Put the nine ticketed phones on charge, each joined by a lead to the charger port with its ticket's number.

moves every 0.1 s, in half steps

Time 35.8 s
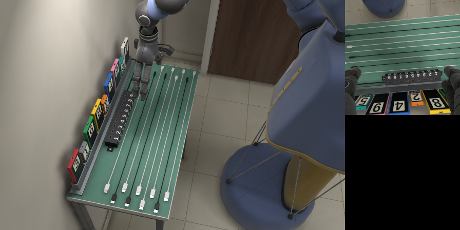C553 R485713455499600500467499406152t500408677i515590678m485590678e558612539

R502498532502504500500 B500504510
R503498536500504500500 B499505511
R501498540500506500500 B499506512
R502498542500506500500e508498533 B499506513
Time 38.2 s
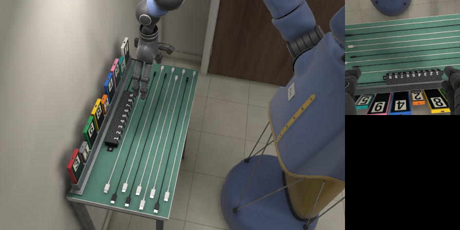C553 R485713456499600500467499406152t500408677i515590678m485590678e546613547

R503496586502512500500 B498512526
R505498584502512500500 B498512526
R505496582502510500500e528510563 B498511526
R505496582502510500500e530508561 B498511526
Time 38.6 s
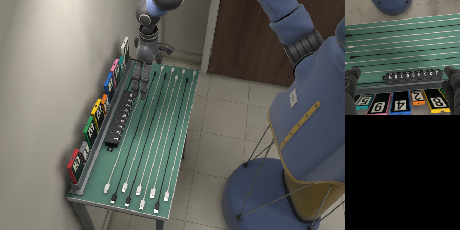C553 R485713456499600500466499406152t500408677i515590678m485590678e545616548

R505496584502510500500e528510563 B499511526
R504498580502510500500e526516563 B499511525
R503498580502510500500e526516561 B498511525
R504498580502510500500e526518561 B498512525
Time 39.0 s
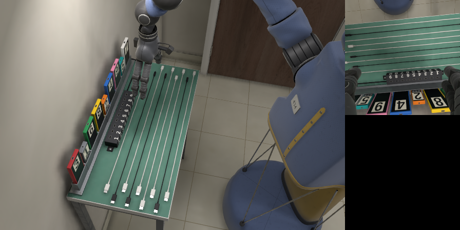C553 R485713456500600500466500406152t500408677i515590678m485590678e544618548

R506494576502510502500e528514559 B498511524
R504496576502510502500e526518559 B498511523
R504498576500510500500e526520557 B498510523
R503498572500508500500e525520555 B498510523
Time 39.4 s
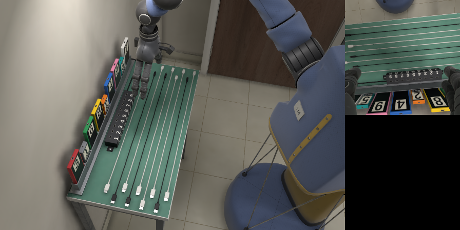C553 R485713456499600500466499406152t500408677i515590678m485590678e543622549

R503498570502508500500e527514549 B499510522
R505496566502508500500e528510545 B499509521
R504496564502508500500e532504544 B499509520
R504496564502508500500e532504542 B498509519
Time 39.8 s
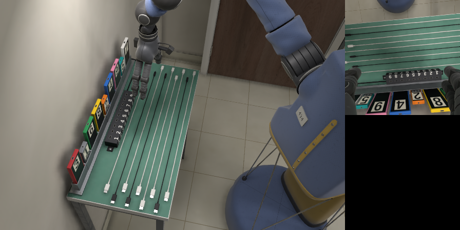C553 R485713456499600500467500406152t500408677i515590678m485590678e544623548

R504496560502508500500e531502538 B498508518
R505496554502508500500e531502534 B499507518
R503498552500508500500e529502535 B499507517
R502498548500506502500e527502533 B499507515
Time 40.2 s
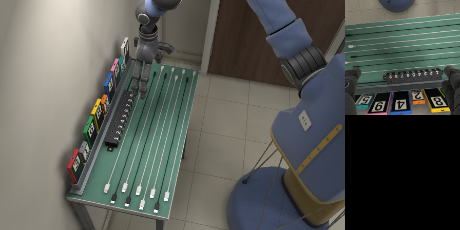C553 R485713456500600500466500406152t500408677i515590678m485590678e546624547

R504496546502506502500e526502531 B499507514
R505496542e523502525 B499506513
R503496540502504500500e521504523 B499506513
R503496536500504500500e519502522 B499505511
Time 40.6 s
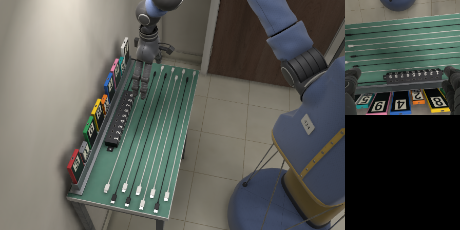C553 R485713456499600500467500406152t500408677i515590678m485590678e547623545

R502496530500506500500e517502520 B499504510
R502496528e514502516 B499504509
R503498524e510504515 B500503507
R504498518500502500500e508504513 B500503506
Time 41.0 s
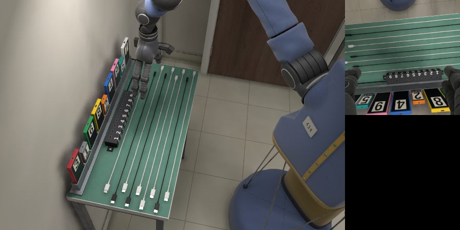C553 R485713456499600500467500406152t500408677i515590678m485590678e549623544

R502496514e508502511 B500502505
R504498512502502500500 B500502504
R503496506
R502496502
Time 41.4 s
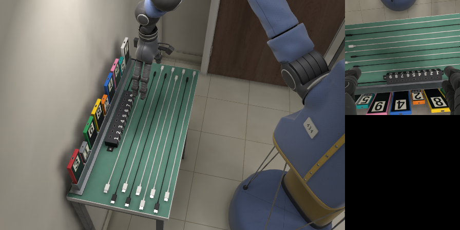C553 R485713456500600500467500406152t500408677i515590678m485590678e549623543

hold
hold
R504498499
hold
hold
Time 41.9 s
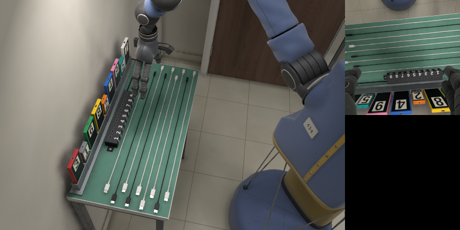C553 R485713456500600501467500406152t500408677i515590678m485590678e549623544

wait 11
R501496496500498500500
R499496490500494500500
R494496483502488502500
R491496475502484502500
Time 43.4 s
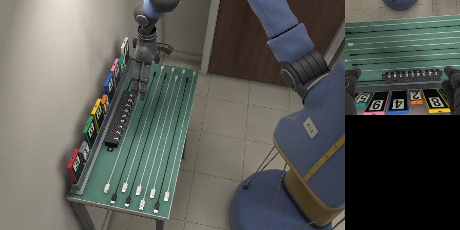C553 R484713454499600501471501404152t500408677i515590678m485590678e548622542

R487496465502478502500e478496473
R484496458502474502500e472498467
R479498450502468502500e468496458
R478498442502464502500e467494452
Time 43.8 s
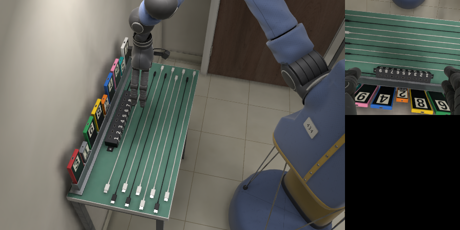C553 R480713446498600503489502401152t500408677i515590678m485590678e543620533

R479500434502460502500e464494444
R478504426502456502500e460496439
R479508418502452502500e457500433
R482512410502450502500e454502427
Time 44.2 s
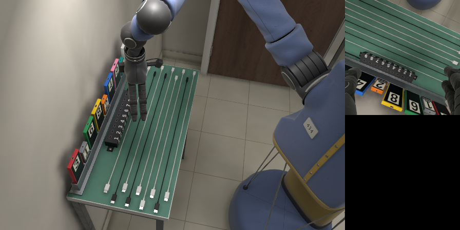C553 R474714432497600504521505402152t500408677i515590678m485590678e535618519

R484516405502450502500e454506425
R487520399502448500500e451512422
R491526398500446498500e454518423
R494528394500446498500e453520421
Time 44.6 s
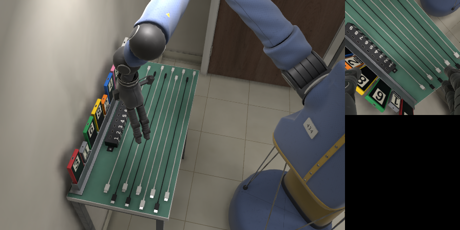C553 R471719411496600505555506417152t500408677i515590678m485590678e526618502

R500530395500448498500e456524423
R504532395498448498500e456528425
R507536402497452496500e461530431
R510534408497454496500e463532434
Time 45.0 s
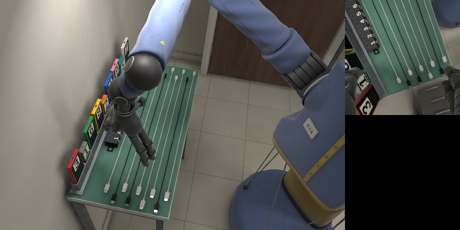C553 R470725392496600504579505439152t500408677i515590678m485590678e517622485

R515534411497458496500e466534438
R516530421496462497500e471532445
R517528429496466497500e476530453
R516524439496472499500e478528458
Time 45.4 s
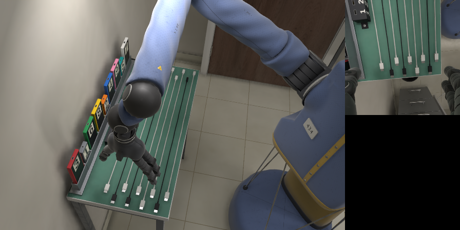C553 R473733373499600502595501468152t500408677i515590678m485590678e512628472

R514518450496478499500e481524466
R511514464498484498500e485520476
R509508477498488498500
R506504487
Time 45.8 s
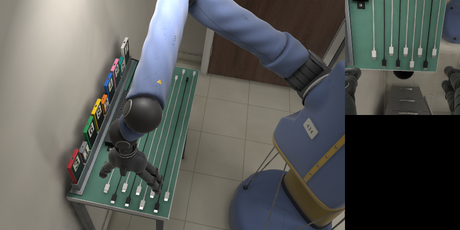C553 R475737365500600500598500481152t500408677i515590678m485590678e509631466

hold
hold
hold
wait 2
R504494499
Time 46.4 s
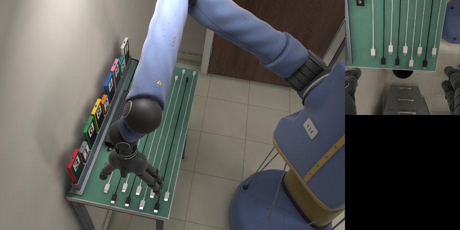C553 R475737364500600500598500481152t500408677i515590678m485590678e509631466

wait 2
R504498499
hold
R502498500t500503500i500497500m500497500
R494506501t500512500i500489500m500489500e503496494
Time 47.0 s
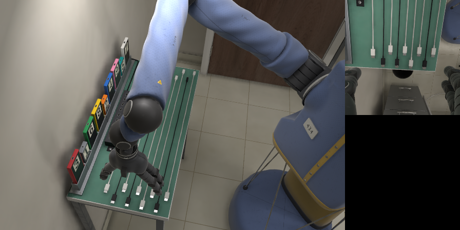C553 R475737364500600500598500481152t500409677i515589678m485589678e509631466

R484516502i500489500m500489500e509488489
R472528504t500510499i500490499m500490499e500500488
R460538505t500507499i500490499m500490499
R455544508t500506500i500489500m500489500
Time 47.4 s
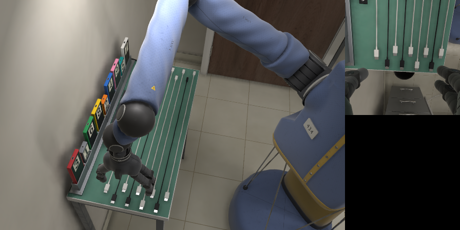C553 R469743365501600500598499481128t500423677i515574678m485574678e509631464

R455544510t500506500i500488500m500488500
R465536507t500507500i500488500m500488500
R472528504t500507500i500488500m500488500e479534497
R482518502t500508500i500488500m500488500e484528498
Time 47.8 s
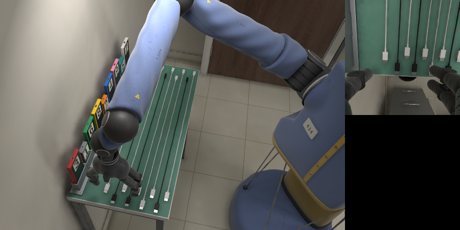C553 R461751367501600500598499481105t500432677i515559678m485559678e506637463

R488510502t500508500i500488500m500488500e488520500
R496502501500500502500t500509500i500488495m500488495
Rt500509500i500488490m500488490
Rt500510500i500486483m500486483
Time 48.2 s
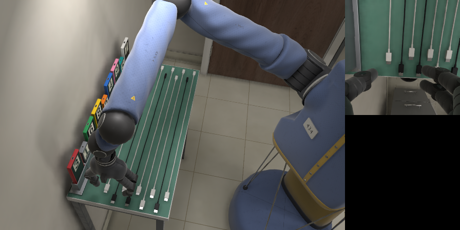C553 R459753367500600500598500481078t500442677i515543673m485543673e504639463

Rt500509500i500488487m500488487
Rt500512493i500490493m500490493
Rt500512487i500491498m500491498
R504498497t500512484i500488500m500488500
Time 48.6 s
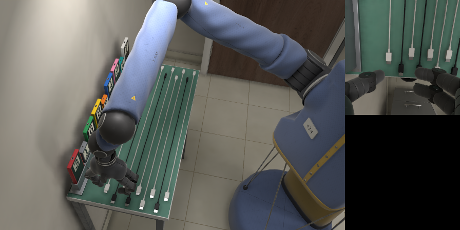C553 R459753367500600500598500481048t500458670i515528660m485528660e504639463

Rt500511489i500495500m500495500
Rt500509494i500495500m500495500e496502499
R502498500t500507499i500497500m500497500e494500499
Rt500505500e492498499
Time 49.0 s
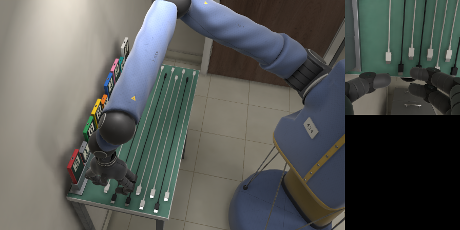C553 R459753367500600500598500481028t500470659i515521660m485521660e504638463

Rt500505500
Rt500507500e492496497
Re492496497
Rt500501500i500499500m500499500e490492497
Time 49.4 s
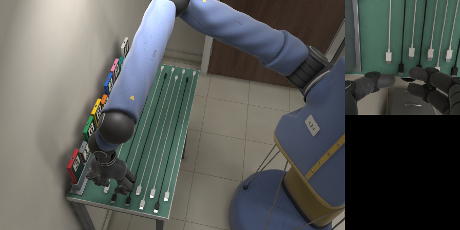C553 R459753367500600500598500481020t500477659i515519660m485519660e503636463

Rt500501499i500497499m500497499e490496497
Rt500500499i500499500m500499500e490492497
Rt500502500i500501500m500501500e490492497
Re490490497
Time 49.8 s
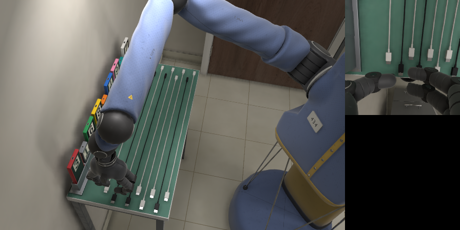C553 R459753367500600500598500481018t500478658i515518660m485518660e501634463

Ri500501500m500501500e490490497
Re489490495
R502498500e487490496
Re487488496
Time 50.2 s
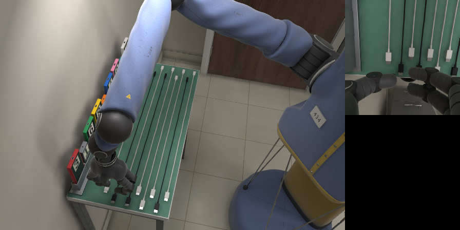C553 R459753367500600500598500481018t500479659i515519660m485519660e500631462

Re487488496
Re487488496
Re487486496
Re487486494
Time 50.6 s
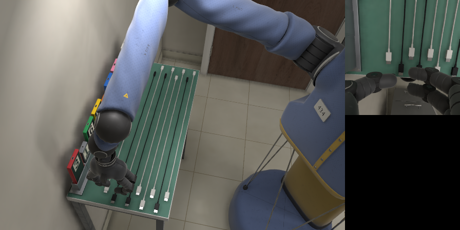C553 R459753367500600500598500481018t500479659i515519660m485519660e497627461

Re489486493
Re489488493
Re489488493
Re489488493
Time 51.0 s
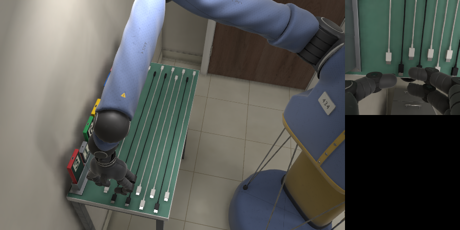C553 R459753367500600500598500481018t500479659i515519660m485519660e496623460

Re489488493
Re489488493
Re489488493
Re491488491
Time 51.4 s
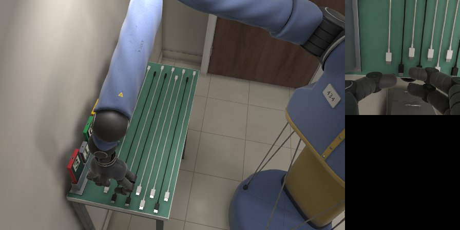C553 R459753367500600500598500481018t500479659i515519660m485519660e494619459

Re491490491
Re491490493
Re491488493
Re491488491
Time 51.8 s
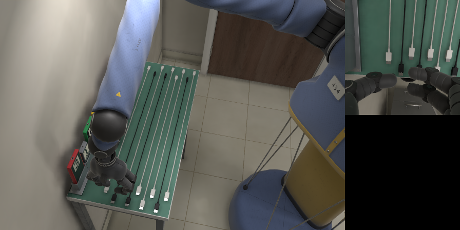C553 R459753367500600500598500481018t500479659i515519660m485519660e492616458

Re491488491
Re493488491
Re493490491
Re493490491
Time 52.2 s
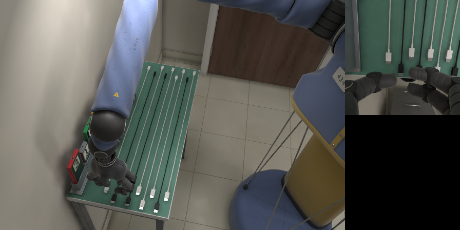C553 R459753367500600500598500481018t500479659i515519660m485519660e491612456

Re493488491
R504498499e492490489
Re494488489
Re495490491
